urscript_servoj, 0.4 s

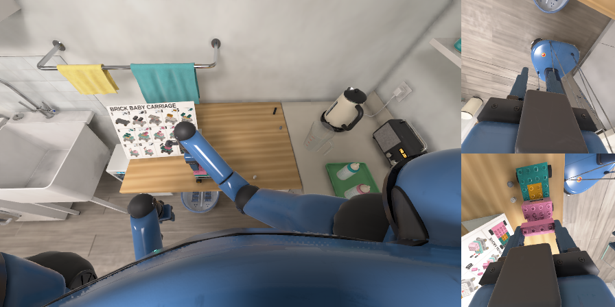R joints -37 26 88 0 -113 133, 484 86 154, 2 1 -100, -99 11 -2, 63. L joints 6 -26 135 0 -109 -5, 265 234 91, 0 0 -100, 0 -100 0, 40. Torso joints 831. Base. Head -10 59. Camera 97 -11 833, 51 -9 -86, -17 -99 0
servoj([-0.6420, 0.4609, 1.5416, -0.0030, -1.9803, 2.3247]) # right
rq_move(85) # right
servoj([0.0970, -0.4568, 2.3620, -0.0014, -1.9047, -0.0959]) # left
rq_move(145) # left
set_torso([0.831])
set_base([0.000, 0.000, 0.0000])
set_head([-0.1725, 1.0306])

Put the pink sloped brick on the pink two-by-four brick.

servoj([-0.6530, 0.4797, 1.4796, 0.0018, -1.9617, 2.3598]) # right
rq_move(112) # right
servoj([0.0994, -0.4568, 2.3618, -0.0003, -1.9046, -0.0979]) # left
set_base([0.000, 0.000, -0.0006])
set_head([-0.1747, 1.0311])
